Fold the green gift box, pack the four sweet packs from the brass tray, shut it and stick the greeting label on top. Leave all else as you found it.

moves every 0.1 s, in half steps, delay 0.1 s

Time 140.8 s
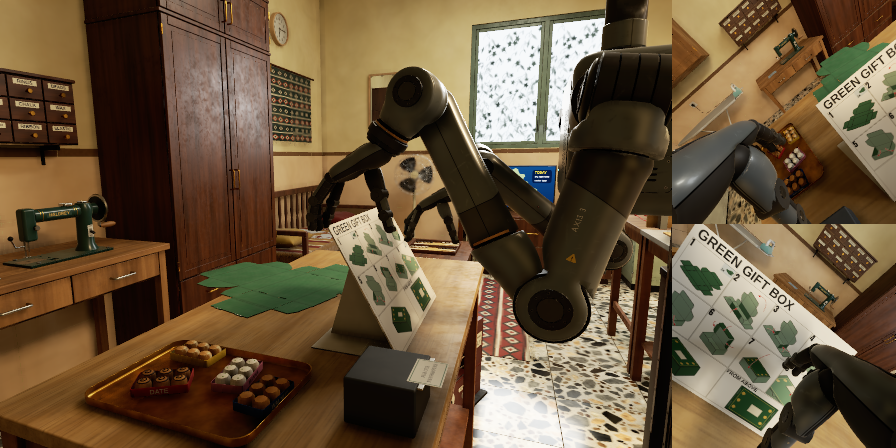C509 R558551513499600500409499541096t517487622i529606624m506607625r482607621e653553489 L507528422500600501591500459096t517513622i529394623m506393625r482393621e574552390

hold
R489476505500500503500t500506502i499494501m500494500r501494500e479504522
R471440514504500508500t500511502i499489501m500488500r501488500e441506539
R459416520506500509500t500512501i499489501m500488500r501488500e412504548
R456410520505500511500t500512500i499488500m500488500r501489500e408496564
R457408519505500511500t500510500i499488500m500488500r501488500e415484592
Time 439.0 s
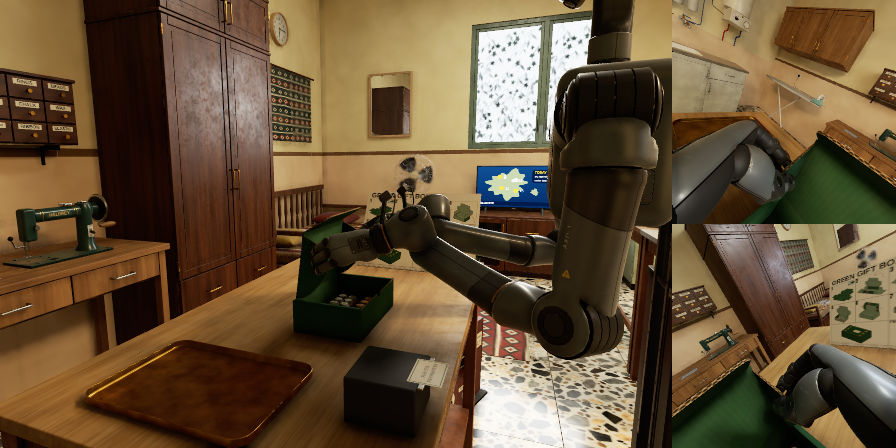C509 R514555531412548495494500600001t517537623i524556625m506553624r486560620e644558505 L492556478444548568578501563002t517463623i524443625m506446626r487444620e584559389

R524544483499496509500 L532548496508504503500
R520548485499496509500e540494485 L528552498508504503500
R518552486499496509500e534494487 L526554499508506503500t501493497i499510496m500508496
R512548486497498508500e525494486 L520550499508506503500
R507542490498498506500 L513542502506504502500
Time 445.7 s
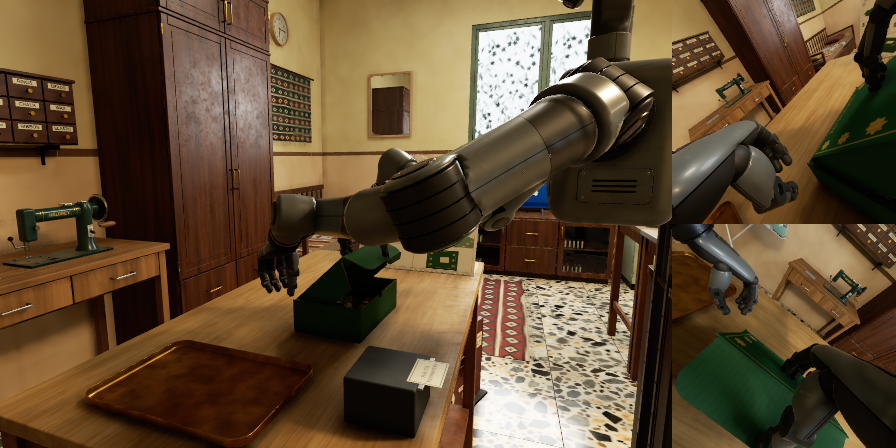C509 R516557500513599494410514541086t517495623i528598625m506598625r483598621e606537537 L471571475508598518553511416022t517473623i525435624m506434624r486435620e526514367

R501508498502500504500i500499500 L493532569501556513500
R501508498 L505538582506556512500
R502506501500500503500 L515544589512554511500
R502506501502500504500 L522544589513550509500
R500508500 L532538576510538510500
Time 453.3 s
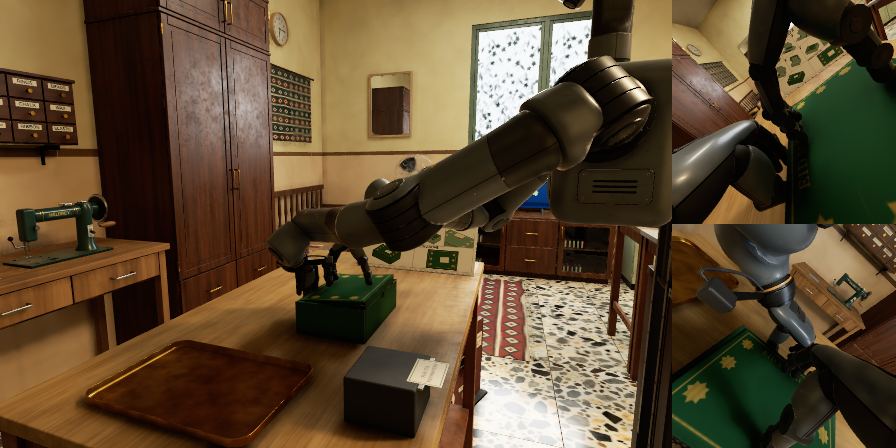C509 R506574501508600497408508539088t517496624i528598625m506604625r483598621e604538535 L482587508503597524487524404021t517472624i525435624m506434624r486435620e525522405

R507488497510500527500m500496500
R507494497508500520500m500493500
Rm500493500
hold
R498502499
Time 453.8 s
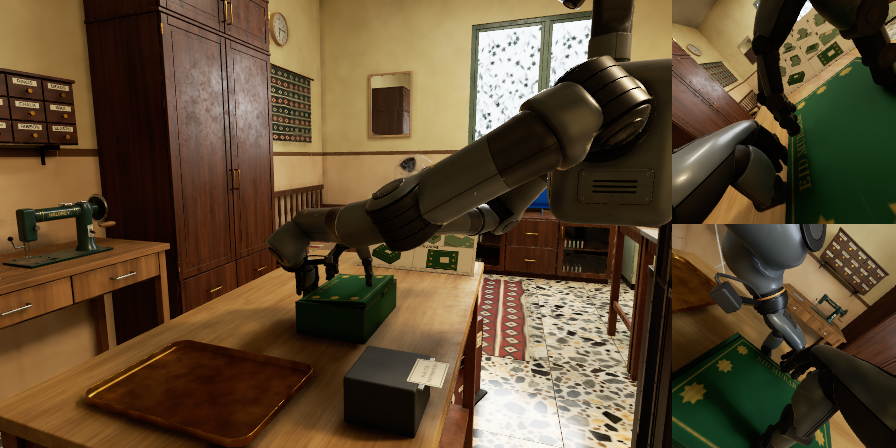C509 R506572501492600503408491539085t517496624i528598625m506599624r483598621e610540537 L483587508503597524487524404021t517472624i525435624m506434624r486435620e525522405

Rt500499500 Lt500499500
R504504498502500504500 L489484487500498500500
R508508496503500507500 L475466473500496500500e488482469
R508510496503500507500 L469454461502494501500e481476457
R503510495503500507500 L471452458500492500500
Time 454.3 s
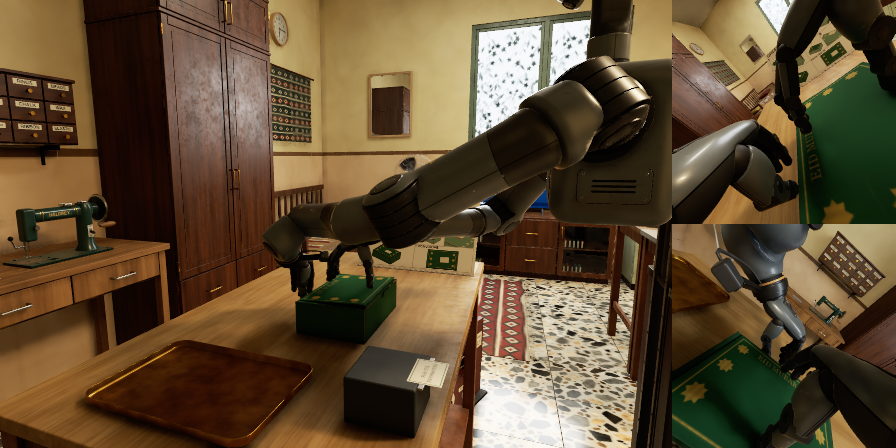C509 R507573501489599504408489539085t517496624i528598625m506598625r483598621e611540537 L479583505503597524489524403021t517472624i525435624m506434624r486435620e523520402

R501510498t500499499 L481450444500484500500
R500512500 L494450429500474500500
R500510500 L506452416500466500500
R501506498t500501500 L515454413502462501500
L520454413502460501500
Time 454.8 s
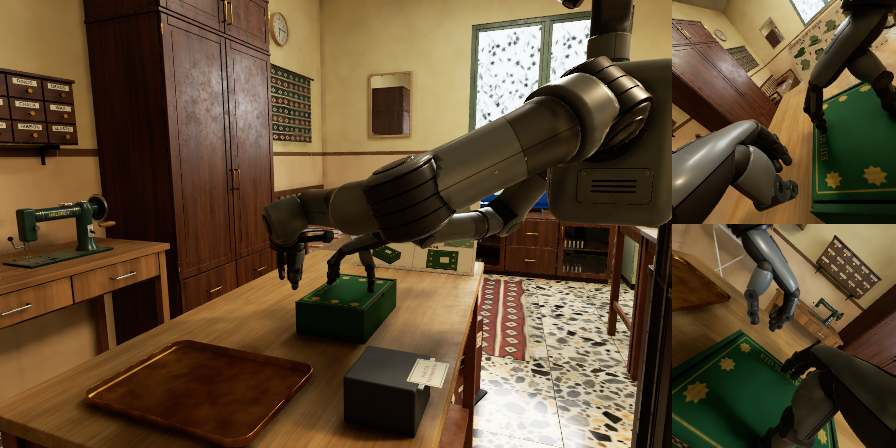C509 R507576500488599505409487539086t516495623i528598625m506598625r483598621e613541536 L476569486497597524511524404021t517472624i525435624m506434624r486435620e522513379

R502504501 L521454415501460498500
L517454417501460498500r500500501
L517454414502460501500
Rt501501501 L515456417502462501500
L513460423500466500500
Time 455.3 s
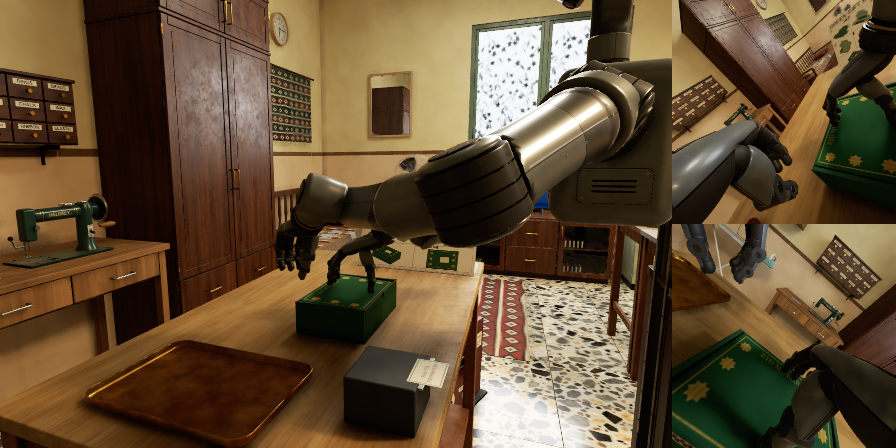C509 R507576500488599505409487538086t517495623i528598625m506598625r483598621e613541536 L481556463487597522545526414021t517472624i525435624m506434624r486434621e533509352

L508472447500474500500
L502486472500486500500
L498496489
L497500498498498499500
hold
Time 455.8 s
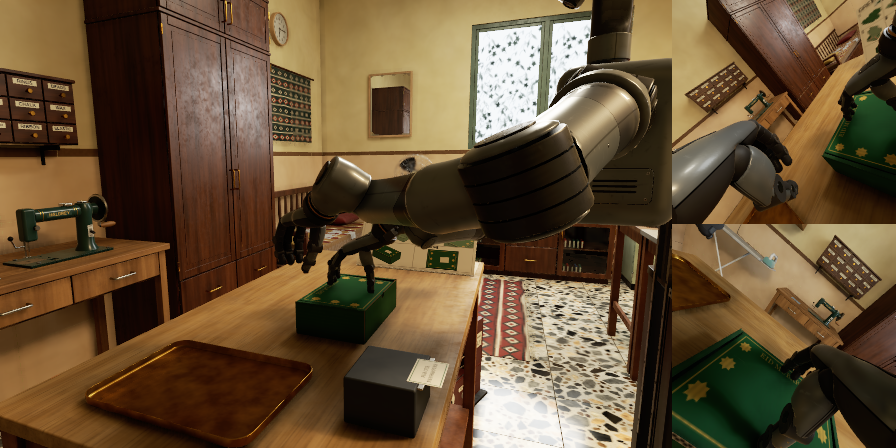C509 R507576501488599505409487539085t517496624i528598625m506598625r483598621e613541536 L482551453484597520558526423021t517472624i525435624m506434624r486435621e541506342

hold
R500478500 L534510480497484510500t500502500i500498500m500498500r500498500e539536483
R502452504502498501500 L569516461495468524500t500504500i500496500m500496500r500496500e575566470
R513444524500490500500 L590516449495458531500
R530454548500480497500t499500500 L593514448496456534500
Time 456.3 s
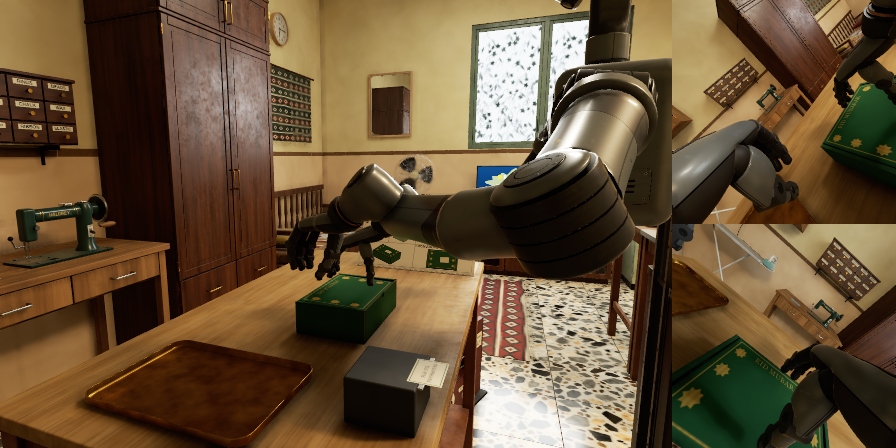C509 R507570501487599505408486537085t517496624i528598625m506598625r483598621e613540537 L491553447472595515566530431026t517474624i525432624m506432624r486432621e549513339

R541468571500472497500e561456566 L592516450496456534500
R545480581500468497500 L589518450494456533500
R547488585499468494500 L590520449495456531500e592546502
R547488582499468494500 L591520444499460529500e584528499
R545488581499468494500 L589520440503466524500e580506488
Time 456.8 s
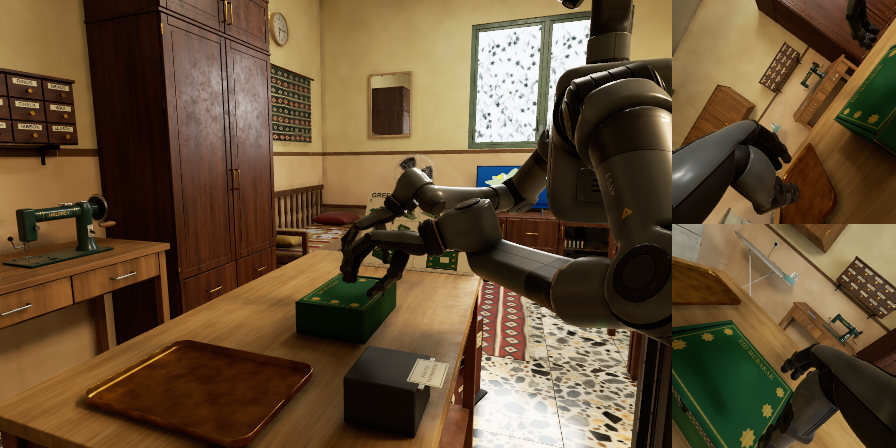C509 R520563524490600502401490508085t517496624i528598625m506598625r483598621e633525556 L516558431441581492577552462028t517475624i526431624m506430624r485431621e580531336

R547488582499468494500 L584522437508472520500e572484478
R547488582499468494500 L581522435514480515500e558454463
R547488582499468494500 L579524431520488509500e542428451
R545488578499468494500 L575524426527498504500e519400445
R541490573499470494500 L573526422533506502500e495384448
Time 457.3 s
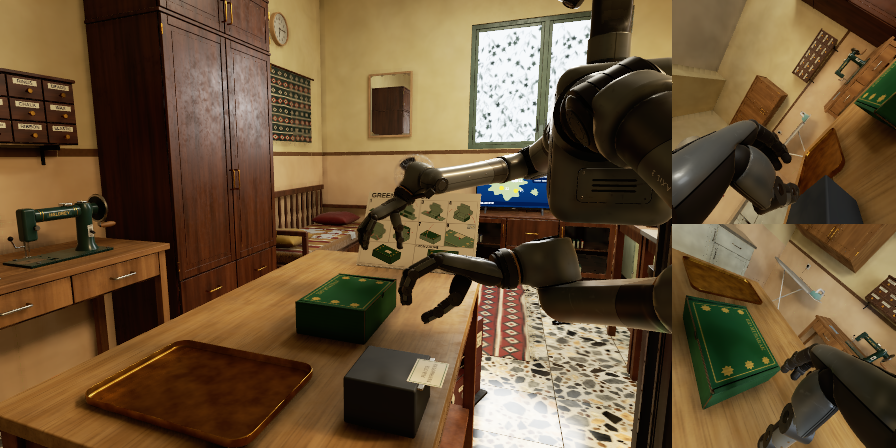C509 R531560544494600500402494481085t517496624i528598625m506598625r483598621e645505564 L536563415434574492574564482028t517476624i526431624m506430624r485431621e592522329

R527492551499480494500 L567524423534510500500
R514496525500490497500 L560522430531510498500
R505498511 L543516450523506499500
L524510473513502499500
R500500500 L510504490
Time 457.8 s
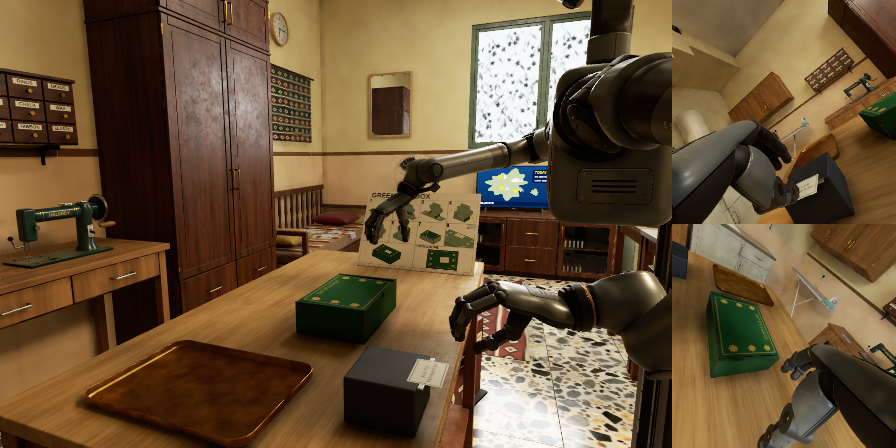C509 R536558553496600499405496469085t517496624i528598625m506598625r483598621e649494565 L551568399434573517573568494028t517476624i526431624m506430624r485431621e588497320

hold
hold
L487526505501500506500
L475550511504500512500
L469552512504500512500
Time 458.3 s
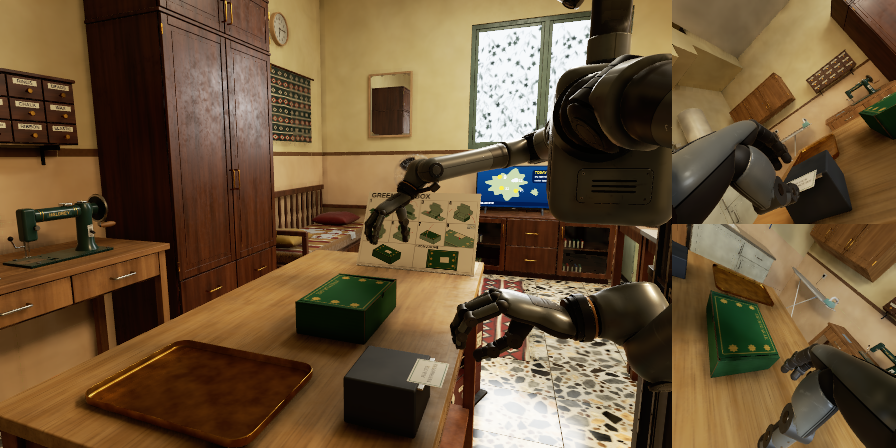C509 R536558553496600499405496469085t517496624i528598625m506598625r483598621e649494565 L549572400432571518572570495028t517476624i526431624m506430624r485431621e589499320

L471538514501500508500
L471526514
L472514512
L483506507
L494502501
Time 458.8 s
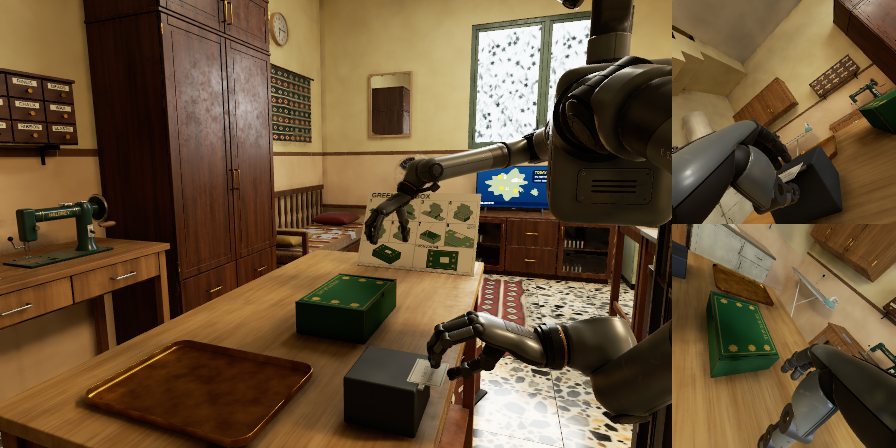C509 R536558553496600499405496469085t517496624i528598625m506598625r483598621e649494565 L542580403428567519568574496028t517476624i526431624m506430624r485431621e591511324

hold
hold
Lt500496500i500502500m500502500r500504500
Lt500494500i500504500m500504500r501506500
Lt500494500m500504500r501506500
Lt500495500i500504500m500505500r501506499
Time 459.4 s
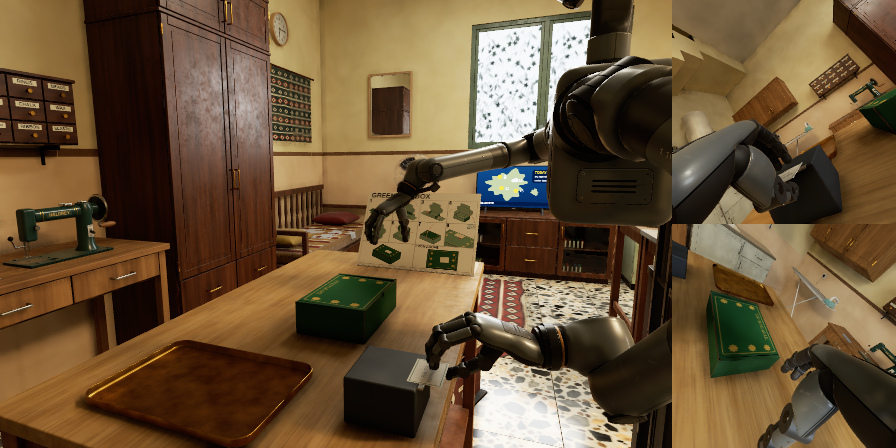C509 R536558553496600499405496469085t517496624i528598625m506598625r483598621e649494565 L541580403428567519568573496024t517473624i525433624m506432624r486434621e591511324

Lt500496500i500504500m500505500r501506499
Lt500496500i500504500m500505500r501506500
Lt500496500i500504500m500505500
Lt500496500i500504500m500505500r500505500
Lt500495500i500504500m500505500r500506500
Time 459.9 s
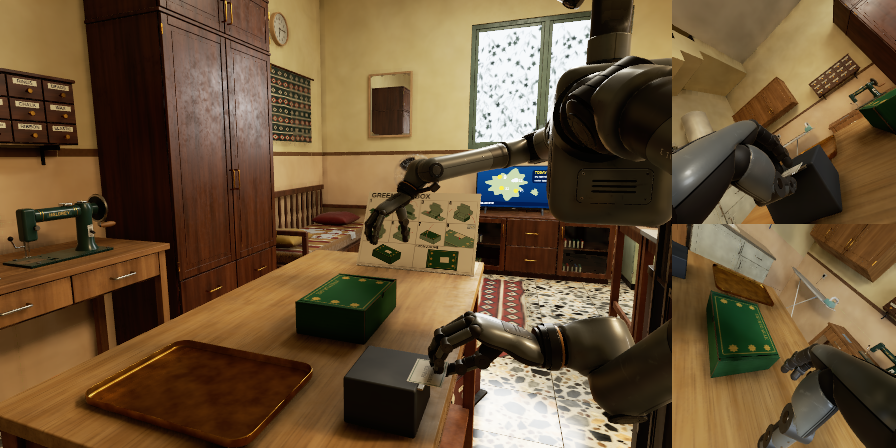C509 R536558553496600499405496469085t517496624i528598625m506598625r483598621e649494565 L541580403428567519568573496010t517466624i525439624m506440624r487443621e591511324

Lt500495500i500504500m500505500
Lt500495500i500504500m500505500
Lt500495500i500505500m500500499
Lt500499499i500505500m500500499
Lt501493497i500503499m500504498r500502500
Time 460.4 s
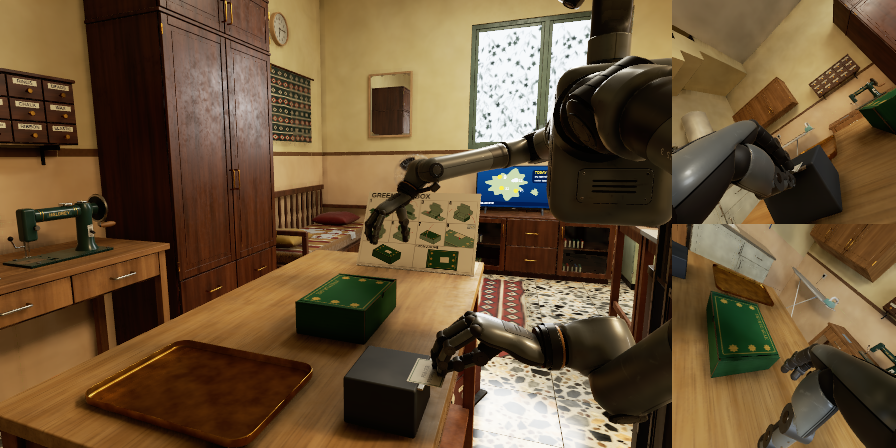C509 R536558553496600499405496469085t517496624i528598625m506598625r483598621e649494565 L542580403428567519568573496000t517461624i524445625m506444625r487448621e591511324

Lt502480492i499509496m500510497
Lt504468484i499515492m500512495
Lt505466482i499517491m500513494
Li499518491
L500500500t506469483m500514493
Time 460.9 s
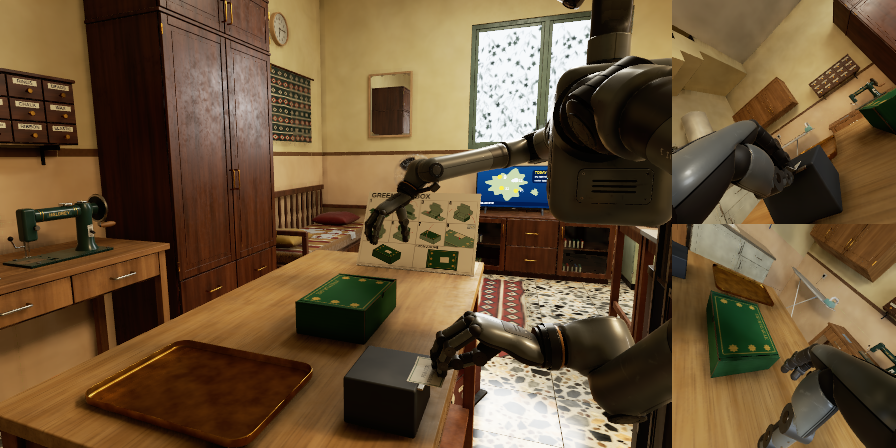C509 R536558553496600499405496469085t517496624i528598625m506598625r483598621e649494565 L541580403428567519568573496000t516457623i524447624m506444625r487450621e591511324

Lt506470484
hold
hold
hold
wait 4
L499496502
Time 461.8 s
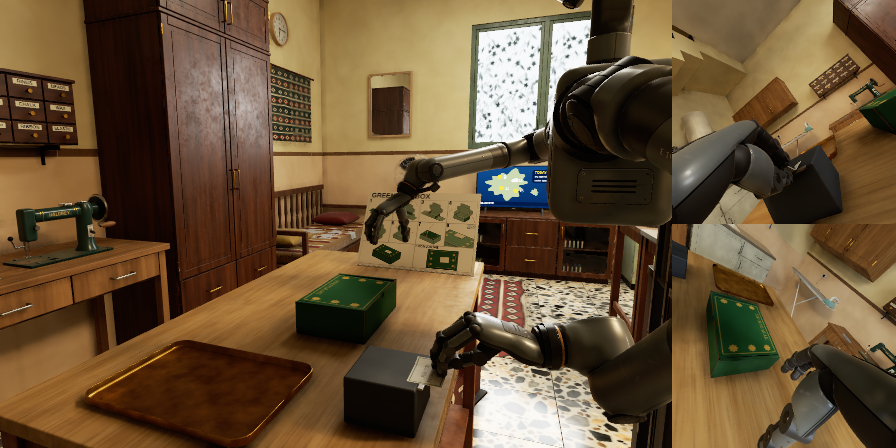C509 R536558553496600499405496469085t517496624i528598625m506598625r483598621e649494565 L541580403428567519568573496000t516457622i524447624m506444625r487450621e591511324

L497490500
L494486501501500498500
L491486499500500497500
L488488499498500496500
L488488499499500494500
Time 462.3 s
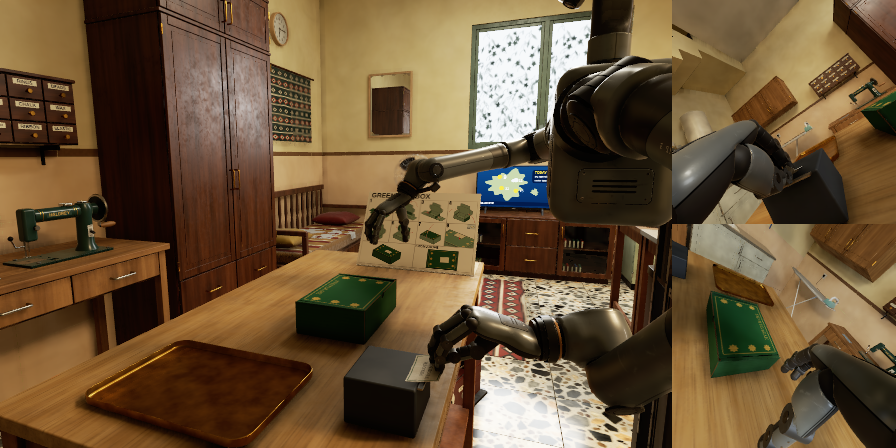C509 R536558553496600499405496469085t517496624i528598625m506598625r483598621e649494565 L540577403429568518569572496000t516457622i524447624m506445625r487450621e590509323

L488486496501498496500
L486484495500498497500
L485480494500500497500
L483478493
L485474494498500499500
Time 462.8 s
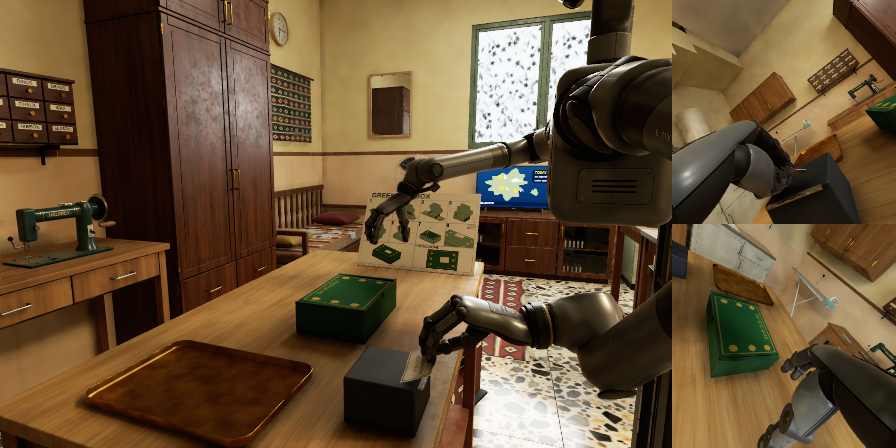C509 R536558553496600499405496469085t517496624i528598625m506598625r483598621e649494565 L536572402432571518572570496000t516457622i524447624m506445625r487450621e585502321

L487474494
L493480495498500499500t507470484m500514492
L497488498
hold
hold
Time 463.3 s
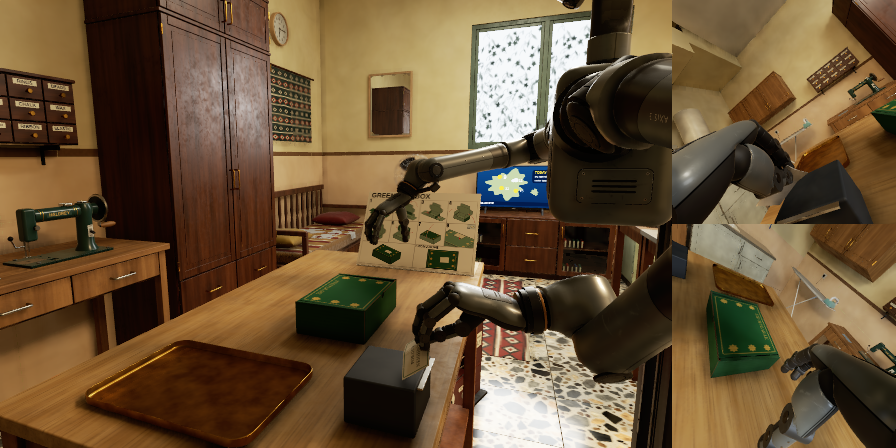C509 R536558553496600499405496469085t517496624i528598625m506598625r483598621e649494565 L534568400433572517572569495000t516457623i524447624m506445625r487450621e583497320

hold
L494476525502502494500
L486454554504506488500
L481452572505508486500e476504503
L478462580504508488500
L473476586504508488500
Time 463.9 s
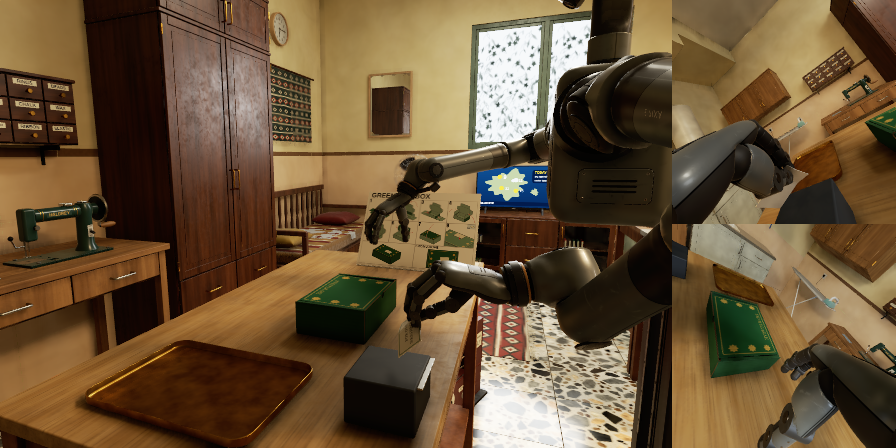C509 R536558553496600499405496469085t517496624i528598625m506598625r483598621e649494565 L532561410438576521577564494000t516457623i524447624m506445625r487450621e580496321

L468490590503508490500
L466496596503506490500
L468498597503506490500e480614559
L468498597501506491500e466602572
L468500597501506491500e462592581
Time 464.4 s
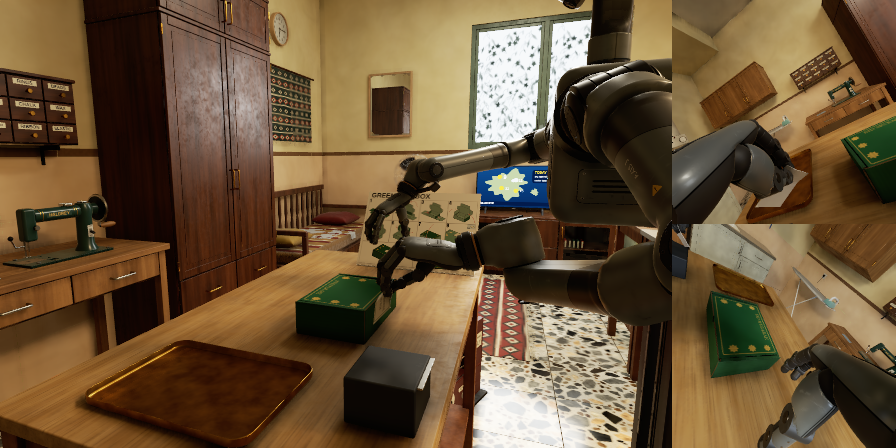C509 R536558553496600499405496469085t517496624i528598625m506598625r483598621e649494565 L524557435448581527582556490000t516457623i524447624m506445625r487450621e578523331

L469502598502506494500e460586591
L472502598501504496500e459574596
L475502600498502499500e460564604
L477502601497500500500t507471484i499519490e462550608
L481504599497498505500e464540609
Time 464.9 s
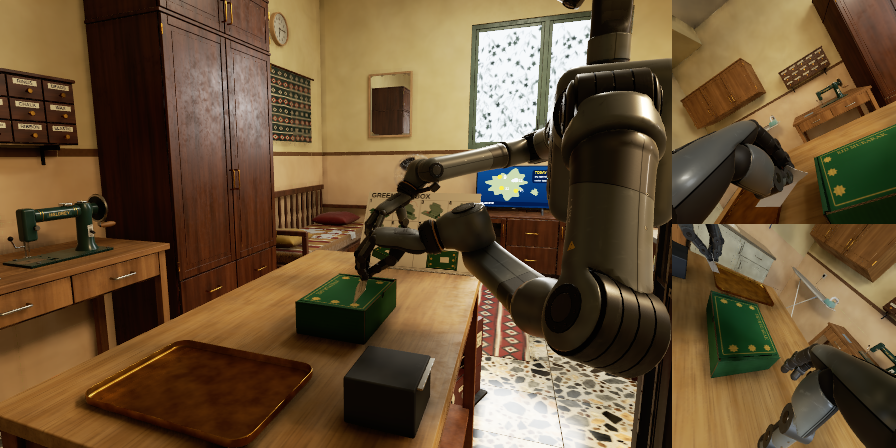C509 R536558553496600499405496469085t517496624i528598625m506598625r483598621e649494565 L516558462453584528584552487000t516457623i524447624m506445625r487450621e568545356

L483506600495498507500e468530610
L486506603493496510500e473520614
L489508602492494511500e478510617
L491508602491492516500e482502615
L491510602491492516500e487494616
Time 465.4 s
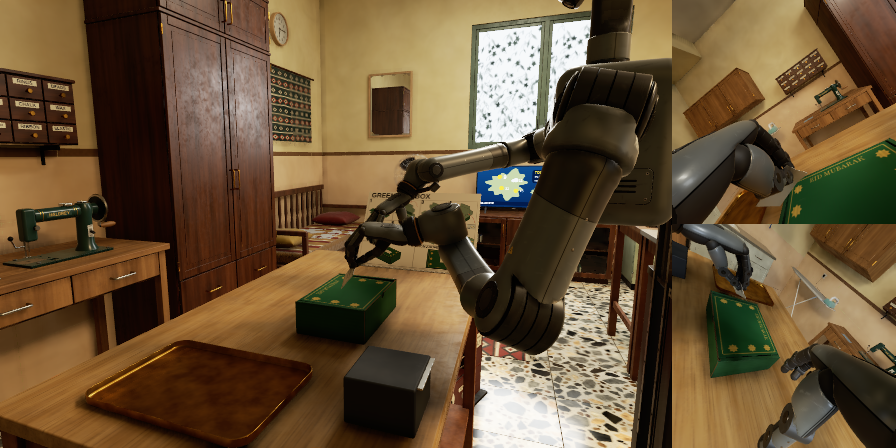C509 R536558553496600499405496469085t517496624i528598625m506598625r483598621e649494565 L511559489446582522581557486000t517457622i524447624m506445625r487450621e560552387

L492510597491492516500e491486609
L493510586492492514500e497480598
L495506555496496509500
L499502526498498503500
L498500506
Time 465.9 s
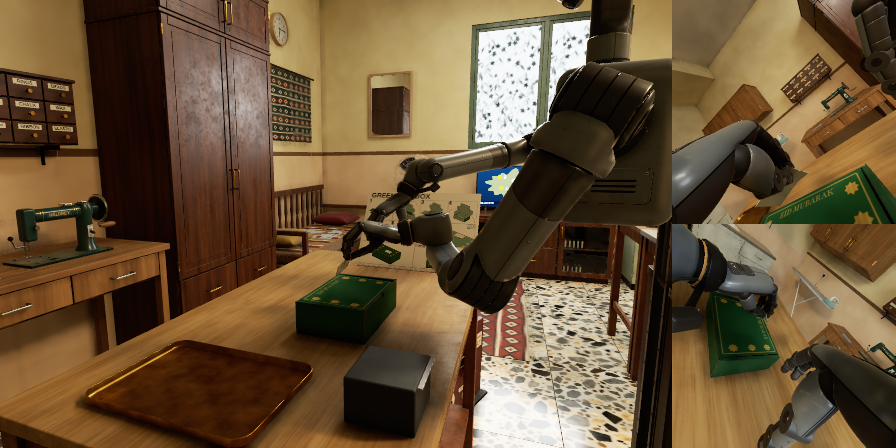C509 R536558553496600499405496469085t517496624i528598625m506598625r483598621e649494565 L509561513434575511574567487000t517457622i524447624m506445625r487450621e558549413

L498500499
hold
hold
L514528488500506500500
L523550477500510500500
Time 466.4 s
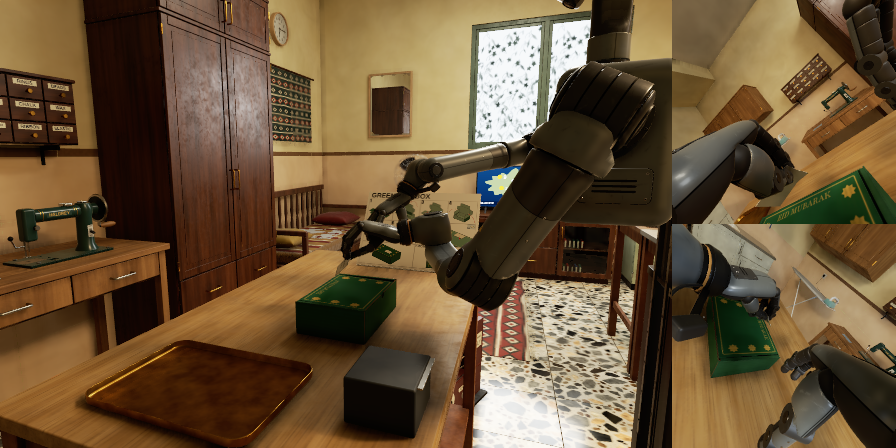C509 R536558553496600499405496469085t517496624i528598625m506598625r483598621e649494565 L509561514434575511574566487000t517457622i524447624m506445625r487450621e558548415

L522550479499508494500t507471485m500514492
L514534488496504485500
L507526497494500474500
L502522501494500467500
L497516500493500465500
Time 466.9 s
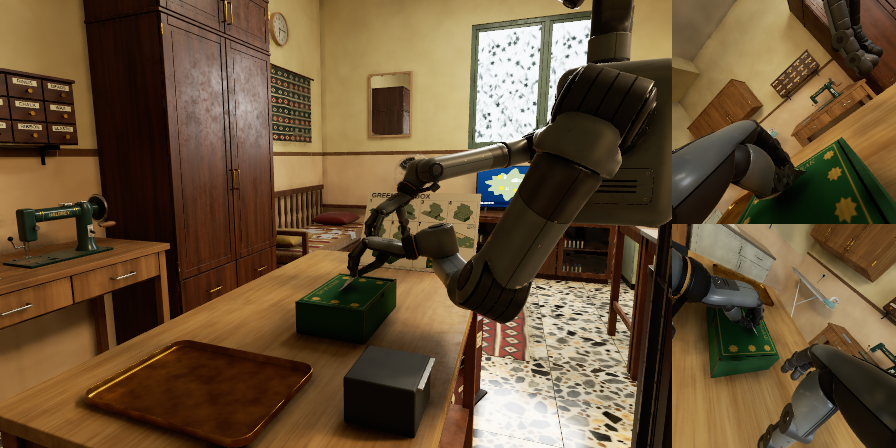C509 R536558553496600499405496469085t517496624i528598625m506598625r483598621e649494565 L514572510443582512580558482000t517457623i524447624m506445625r487450621e561551409

L497512498492500470500
L498506499495500479500e499498509
L498504499498500489500
hold
hold
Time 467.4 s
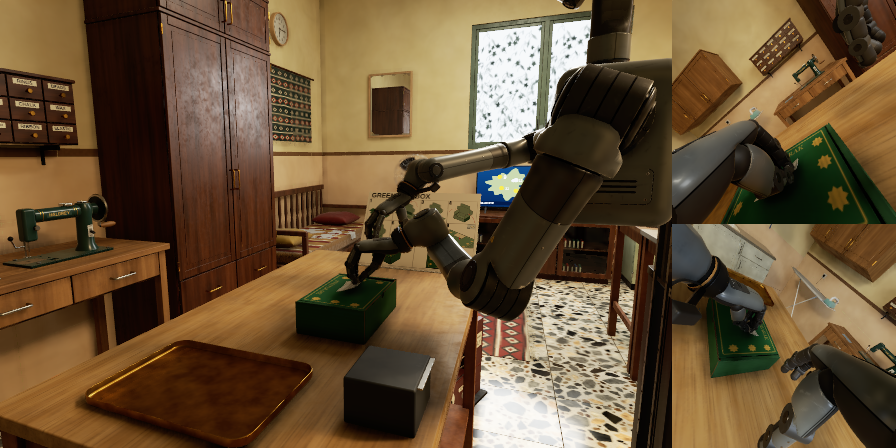C509 R536558553496600499405496469085t517496624i528598625m506598625r483598621e649494565 L514576510464593508590537479000t517457623i524447624m506445625r487450621e562552411

hold
L504500505497500493500
L507502510496500485500
L505504511496500478500e492492519
L499504504496500475500e476486513
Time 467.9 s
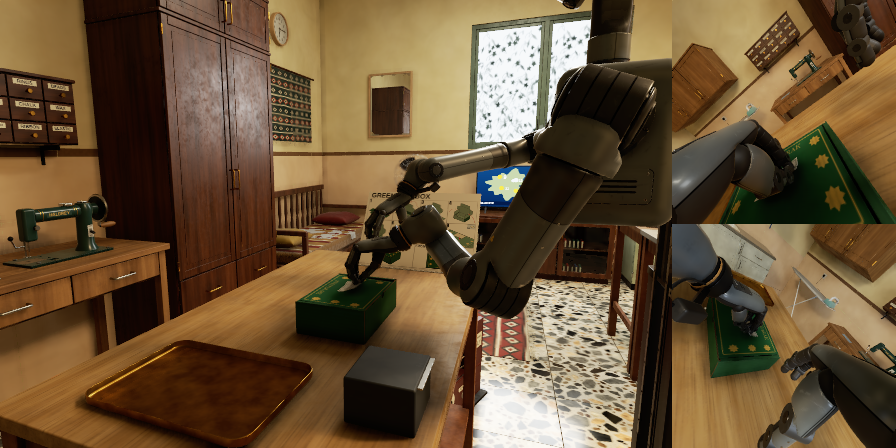C509 R536558553496600499405496469085t517496624i528598625m506598625r483598621e649494565 L515576511469595507592532479000t517457623i524447624m506445625r487450621e563551413

L496504499494500471500e469482512
L494508498493500468500e471480514
L493512500493500465500e470480515
L493514500492500467500e471480516
L498512499495500477500e482488512
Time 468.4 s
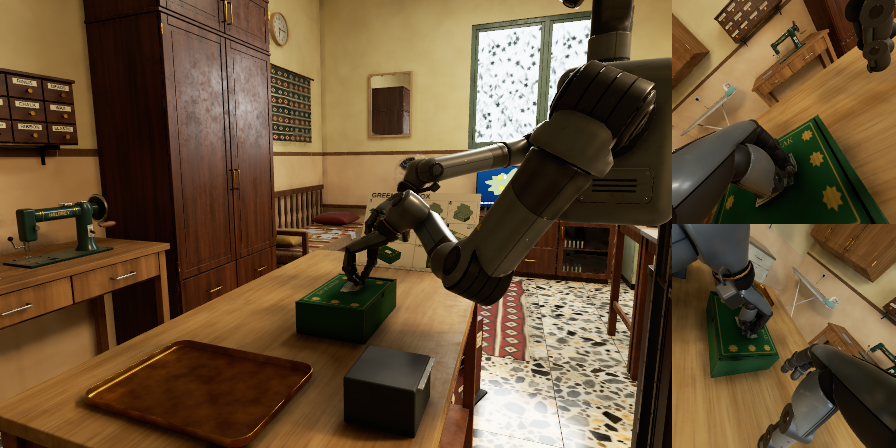C509 R536558553496600499405496469085t517496624i528598625m506598625r483598621e649494565 L515577511495600502597505478000t518458623i524448623m506446624r487450621e555546417

L501510498e492496504
L502508497498498496500
hold
hold
Lt502487494i500501500m500501500
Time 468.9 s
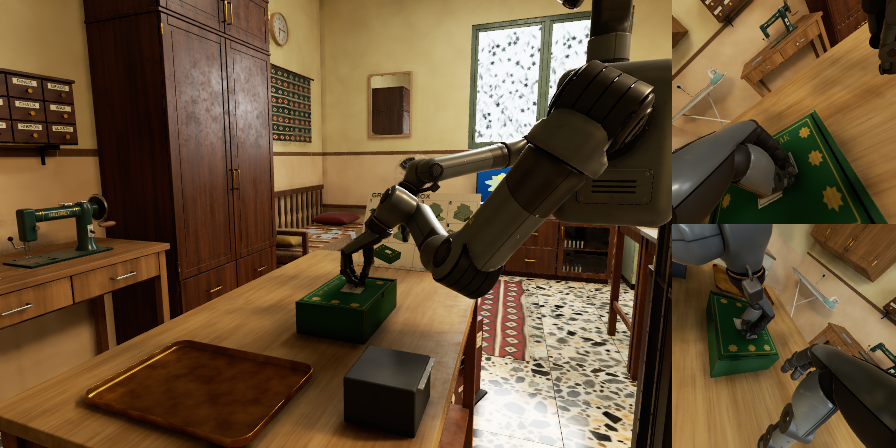C509 R536558553496600499405496469085t517496624i528598625m506598625r483598621e649494565 L514578511505600499597495478000t518459623i524448623m506446624r487450621e553545418

Lt497517501i500501500
Lt496523502
L501506498t495529502i500499500m500499500
Lt495529499i500498500m500499500
Lt495529497
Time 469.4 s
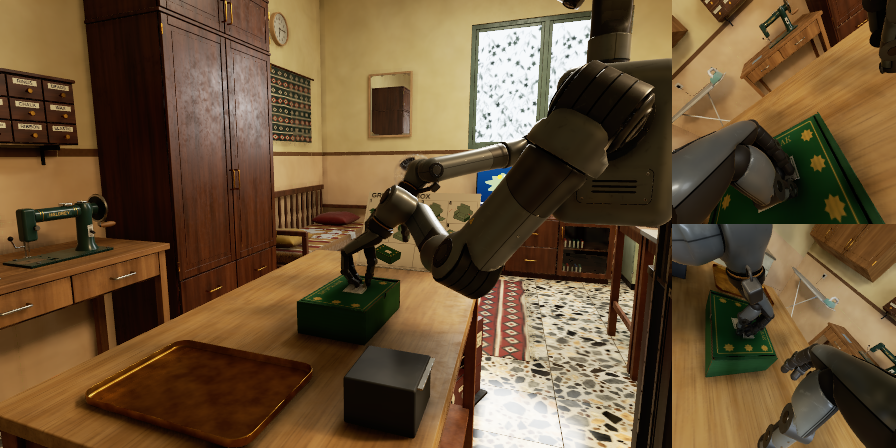C509 R536558553496600499405496469085t517496624i528598625m506598625r483598621e649494565 L515578511506600499597494478010t515476625i524450622m506448623r487450621e553545418

Lt496525496
Lt497517497i500495503m500497502
Lt499504499
Lt501491501
Lt502487502i500497501m500499501
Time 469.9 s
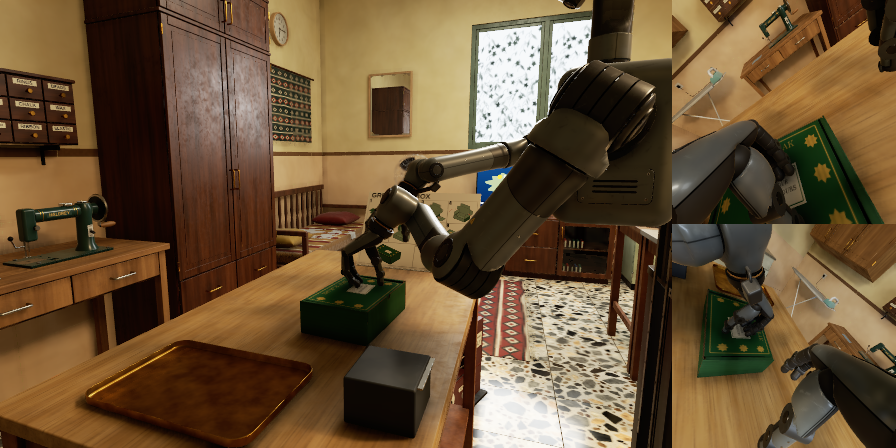C509 R537558553496600499405496469085t517496624i528598625m506598625r483598621e649494565 L515578511506600499597494478039t510505622i524451622m506448623r487450621e553545418

Lt502489501
Lt501494501i500496501
L500494500
L503484500502502501500e486494492
L523484492507514500500i500499500e474496464
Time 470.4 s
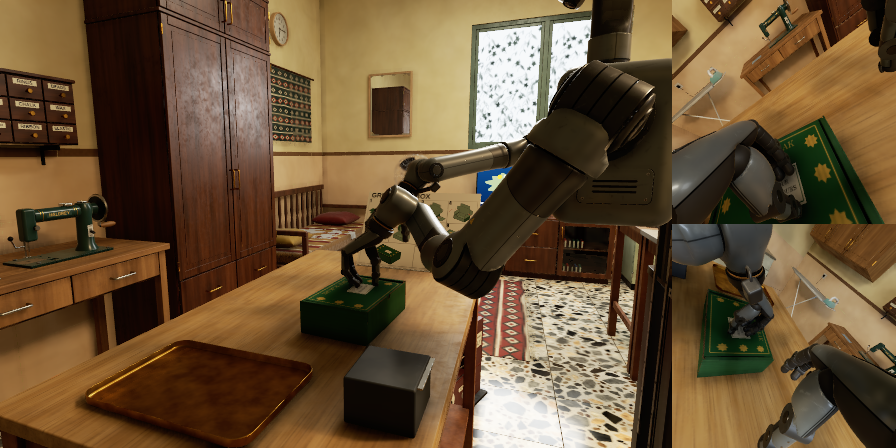C509 R536558553496600499405496469085t517496624i528598625m506598625r483598621e649494565 L515577511506600498597494478027t512491624i524449622m506447623r487450621e553545418

L543494481510524497500t500501499e479506443
L534510483507518497500i500501500
L513518492t500502499
L502516501
hold
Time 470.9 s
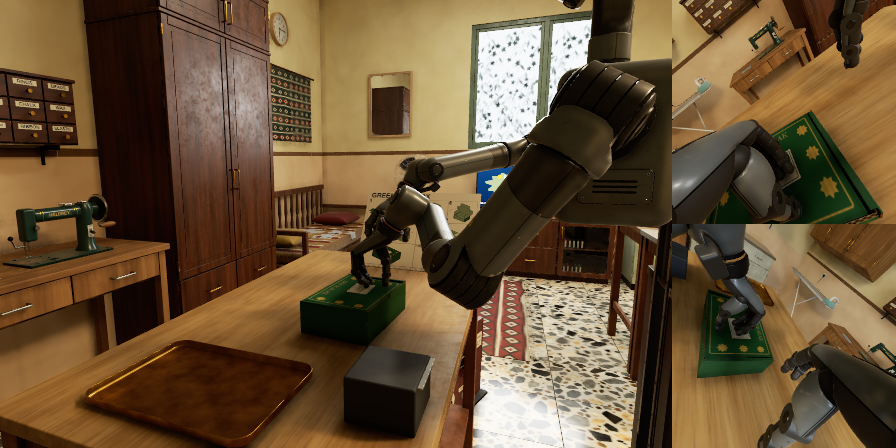C509 R536558553496600499405496469085t517496624i528598625m506598625r483598621e649494565 L521577508506600503594495466028t512492623i524448623m506447624r487450621e550546409

L502496501
L499486494i500499500m500498501
L487486474
L477492457
L483506466
